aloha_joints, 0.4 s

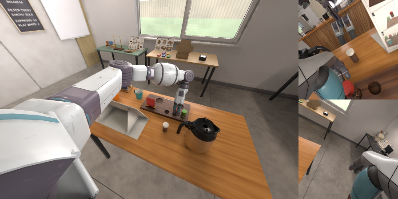R joints 22 76 48 116 84 -103 16, 482 -578 1299, 0 0 -100, 100 0 0, 119, tips 21 -14 152, 30 130 154, 6 130 155. L joints 103 37 -94 71 116 -98 -122, 716 229 886, 0 1 -100, 91 41 0, 52, tips 22 -22 153, 30 -94 155, 5 -95 155. Torso joints 478. Base. Head 39 41. Camera 182 53 1448, 58 48 -66, 64 -77 0
[1.793, 0.648, -1.644, 1.241, 2.030, -1.702, -2.137, 0.44, 0.022, -0.022, 0.153, 0.030, -0.094, 0.155, 0.005, -0.095, 0.155, 0.385, 1.321, 0.834, 2.027, 1.461, -1.790, 0.274, 1.00, 0.021, -0.014, 0.152, 0.030, 0.130, 0.154, 0.006, 0.130, 0.155, 0.478, 0.000, 0.000, 0.000, 0.688, 0.723]

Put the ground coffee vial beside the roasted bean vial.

[1.838, 0.711, -1.627, 1.383, 2.050, -1.729, -2.074, 0.44, 0.022, -0.022, 0.153, 0.030, -0.095, 0.155, 0.005, -0.095, 0.154, 0.386, 1.320, 0.837, 2.028, 1.462, -1.793, 0.275, 1.00, 0.021, -0.014, 0.152, 0.030, 0.130, 0.154, 0.006, 0.130, 0.155, 0.478, 0.000, 0.000, 0.000, 0.688, 0.723]
